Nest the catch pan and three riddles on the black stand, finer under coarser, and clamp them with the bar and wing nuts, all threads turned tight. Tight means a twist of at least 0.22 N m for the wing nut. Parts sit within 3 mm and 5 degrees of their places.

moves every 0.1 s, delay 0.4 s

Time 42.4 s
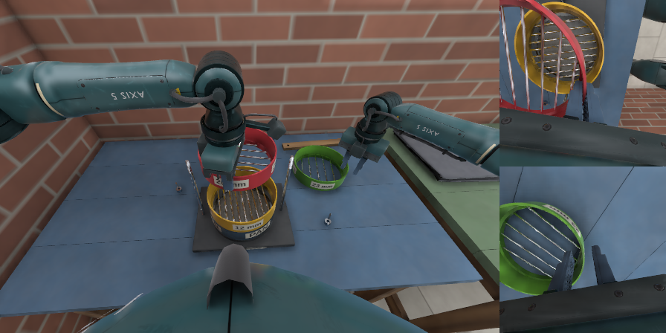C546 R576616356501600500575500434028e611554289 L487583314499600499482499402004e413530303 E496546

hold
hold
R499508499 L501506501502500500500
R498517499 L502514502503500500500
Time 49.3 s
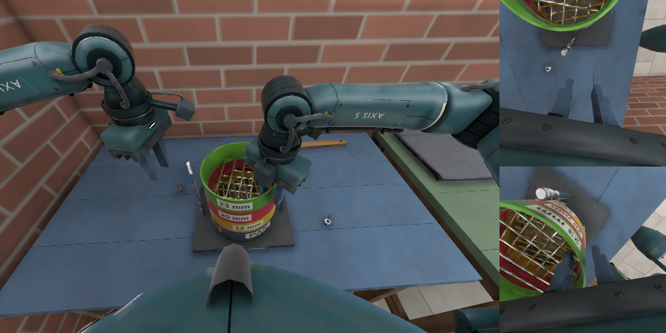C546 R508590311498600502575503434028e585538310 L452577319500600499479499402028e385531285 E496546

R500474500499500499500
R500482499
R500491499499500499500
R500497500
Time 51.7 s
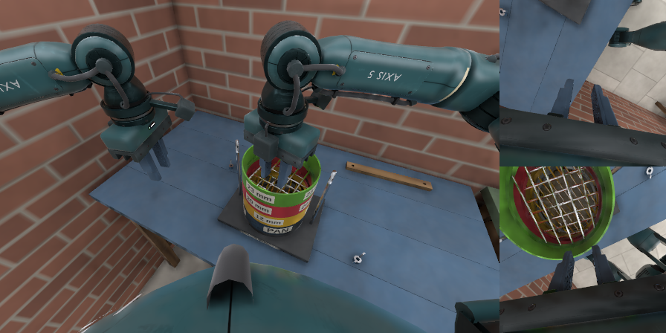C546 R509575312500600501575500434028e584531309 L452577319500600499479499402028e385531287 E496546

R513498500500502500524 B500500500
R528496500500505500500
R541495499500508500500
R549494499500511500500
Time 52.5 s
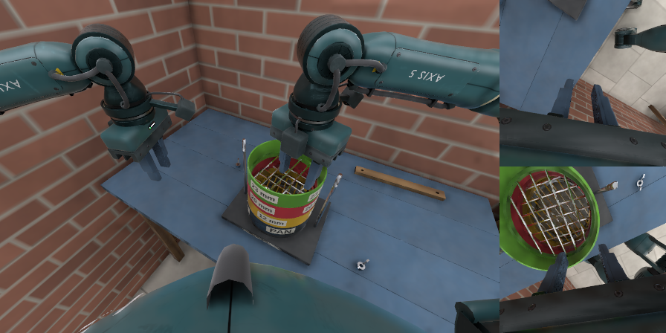C546 R519574312500600501570500429048e593531305 L452577319500600499479499402028e385531285 E496546

R550509515500516499500e527505465
R549513518499517499500
R546516522500517499500
R544519524500517499500
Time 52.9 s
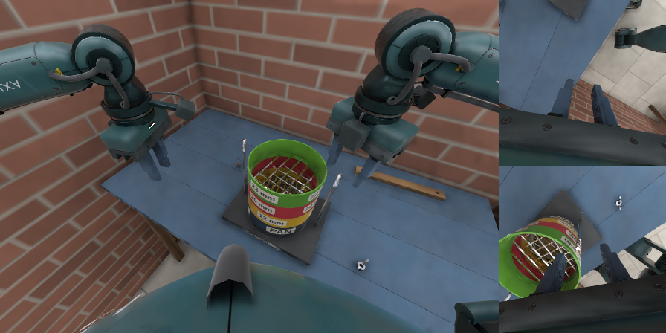C546 R545573314500600501552501415052e613534289 L452577319500600499479499402028e385531285 E496546

R543520525500517500500
R543521526500518500500
R542521526501518499500
R541520526501517499500
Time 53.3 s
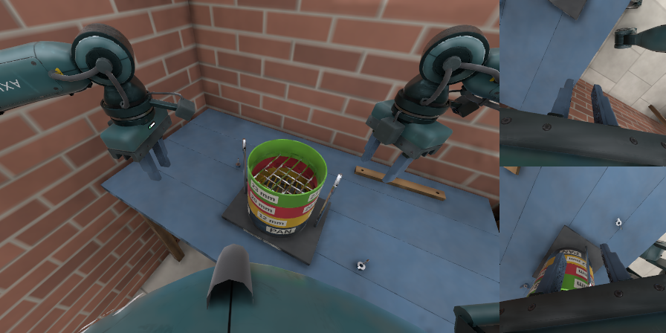C546 R564578321500600500532500405052e622537275 L452577319500600499479499402028e385531285 E496546

R542520526501516499500
R543521526501516500500
R542521527500516500500
R541520527500515499500e494501513
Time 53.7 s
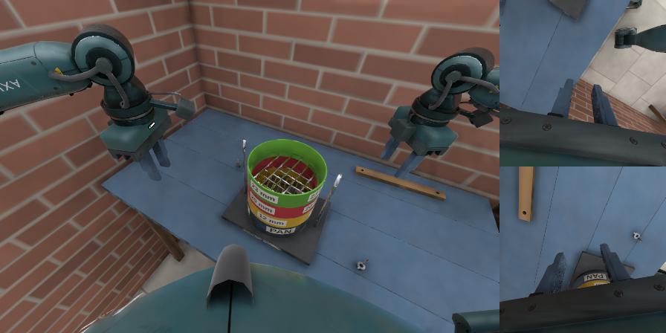C546 R583587332500600499506499400052e625539270 L452577319500600499479499402028e385531285 E496546

R541520527501514499500
R541520527502513499500
R538524525501512499500
R532526521501510499500
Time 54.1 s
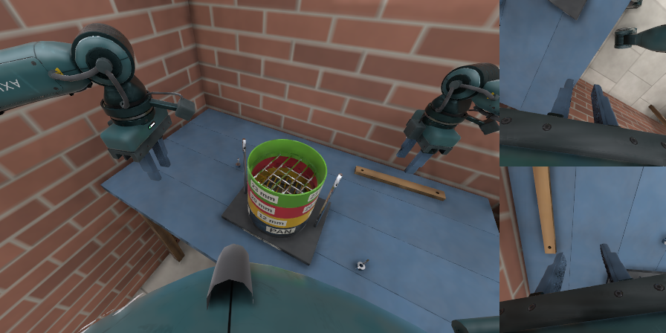C546 R604597345500600499479499402052e624542272 L452577319500600499479499402028e385531285 E496546

R518526513501506500500
R505521506501503500500
R499512503
R499504501
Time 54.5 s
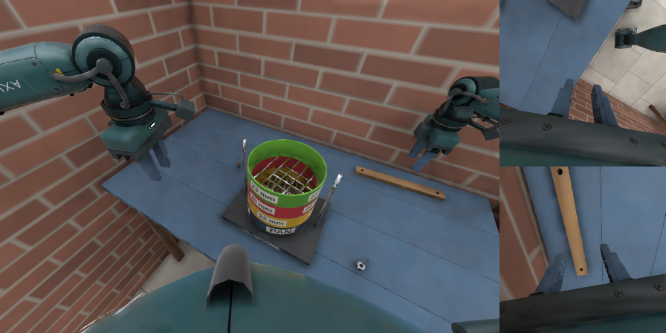C546 R622607355501600499460499408052e620544279 L452577319500600499479499402028e385531285 E496546

hold
hold
hold
hold
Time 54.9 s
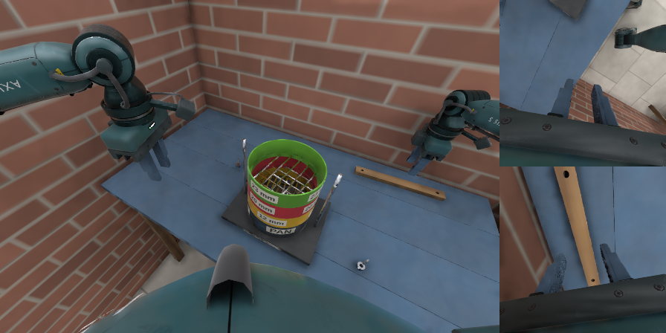C546 R625615357501600499456500410052e617547283 L452577319500600499479499402028e385531285 E496546

R499513501
R498526501
R498533501
R500533501
R500529500
R500522500
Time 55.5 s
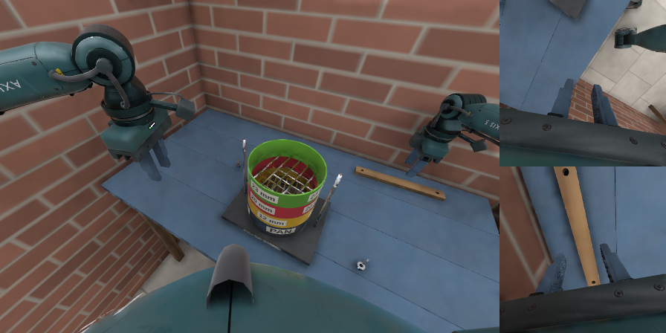C546 R624619357501600500456500410052e617548284 L452577319500600499479499402028e385531285 E496546

R500512500
R500504500
hold
hold
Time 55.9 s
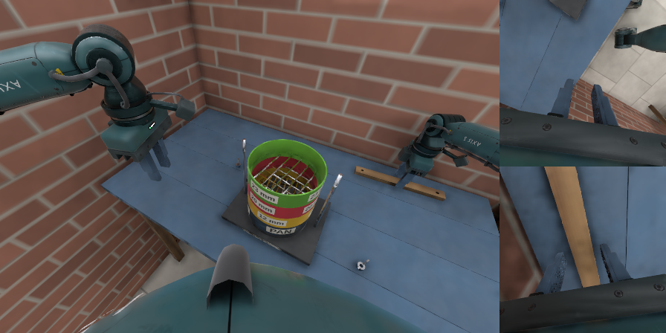C546 R624632357501600499457500410052e614554286 L452577319500600499479499402028e385531285 E496546

R500500500500500500460
R500500500500500500460
R500500500500500500460
R500500500500500500460
R500500500500500500466
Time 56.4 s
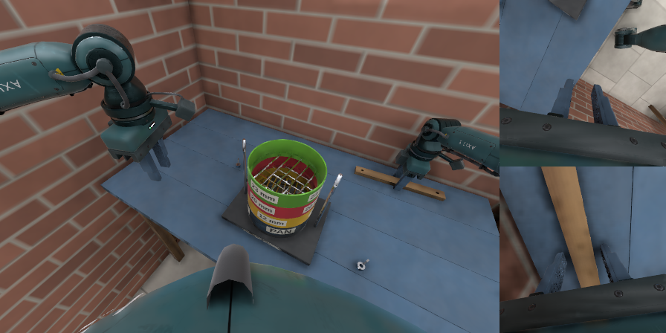C546 R624634358501600500457500410052e613555287 L452577319500600499479499402028e385531285 E496546

hold
R500497500
R500486500
R497473499
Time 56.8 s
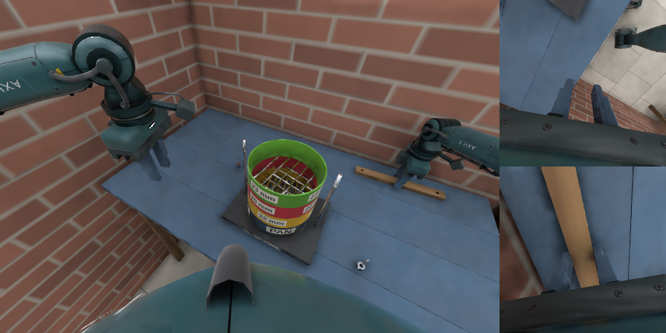C546 R624634358501600500457500410032e613555287 L452577319500600499479499402028e385531285 E496546

R486464496
R473460493
R465461490
R461464489499501501500
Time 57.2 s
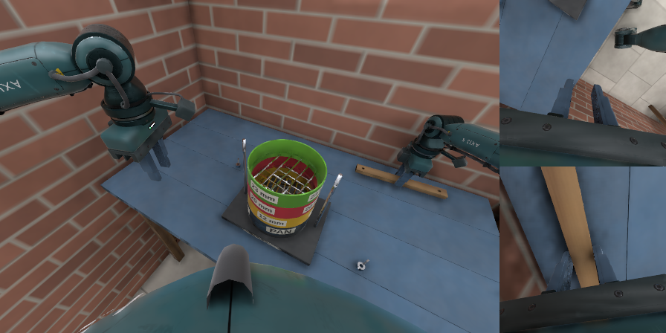C546 R624630357501600500456500410031e613554286 L452577319500600499479499402028e385531285 E496546

R459465489
R458465489
R458464489500501500500e501488500
R458464489e499487503
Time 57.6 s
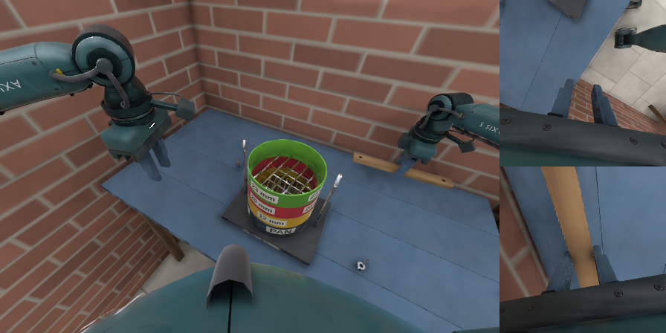C546 R612613354501600501456501410031e619547280 L452577319500600499479499402028e385531285 E496546

R458465489499501500500
R458465489
R458464489
R459465489499501501500
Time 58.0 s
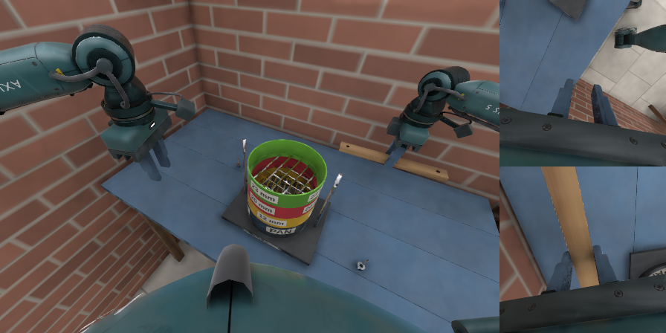C546 R594598350501600501455501411031e621543278 L452577319500600499479499402028e385531285 E496546

R458467489
R457469489500501500500
R455473489
R452477488500501500500e479485521
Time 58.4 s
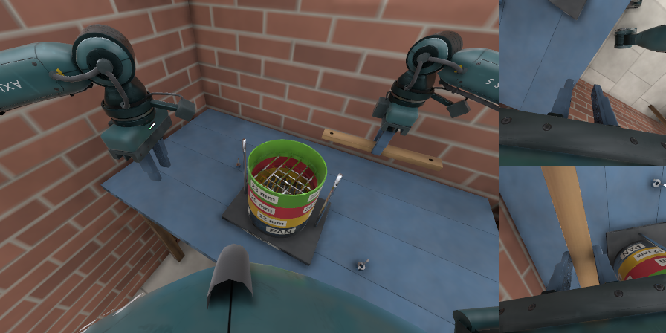C546 R578584345501600501454501411031e618538282 L452577319500600499479499402028e385531285 E496546

R450483487
R448487486e474484521
R448493486500501500500e472482520
R448497486e469485520
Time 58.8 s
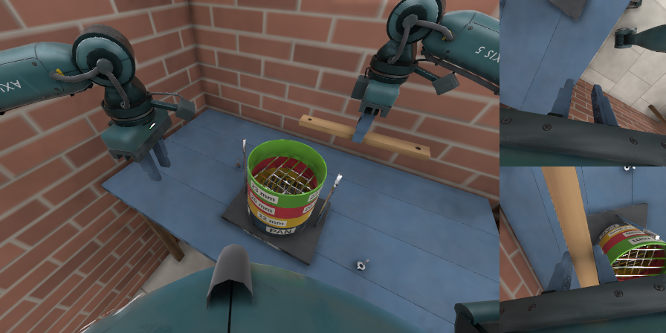C546 R556569340501600501452501412031e612534290 L452577319500600499479499402028e385531285 E496546

R451503488
R456509489
R473516493500501500500
R491520498
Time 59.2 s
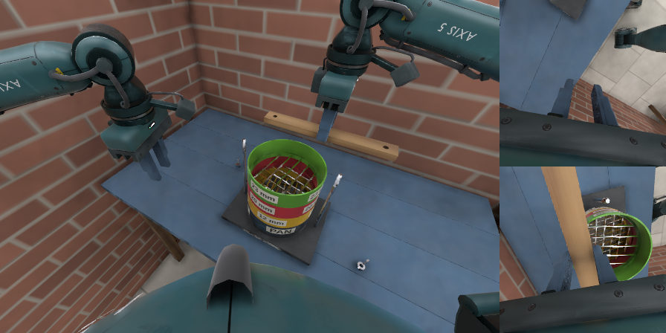C546 R534565333502600501451502413031e601526299 L452577319500600499479499402028e385531285 E496546

R500513500
R501504500
R500500500
hold
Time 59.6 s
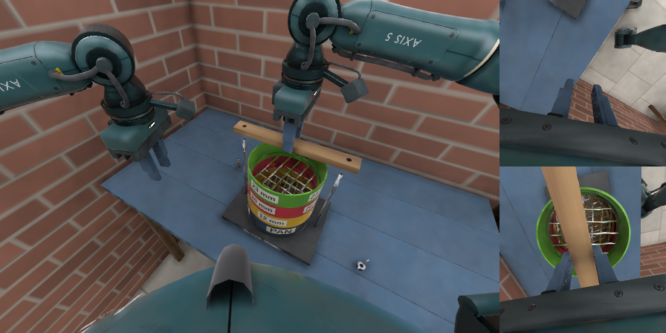C546 R519568329502600501450502413031e589525306 L452577319500600499479499402028e385531285 E496546

hold
R500502500
R499503500500499501500
R499504500
R500505500
R500505500
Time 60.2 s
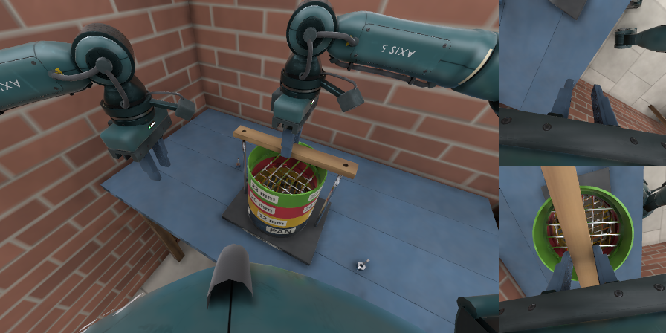C546 R518572329501600501450501413031e589527306 L452577319500600499479499402028e385531285 E496546

R500505500
R500505500
R500505500
R500505500
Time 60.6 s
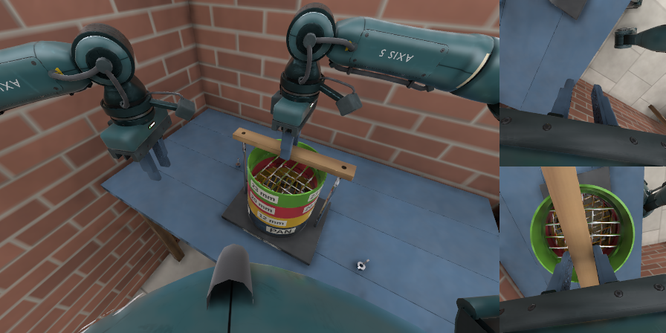C546 R518574329500600501451501413031e590528306 L452577319500600499479499402028e385531285 E496546

R500505500
R500505500
R500505500
R500505500
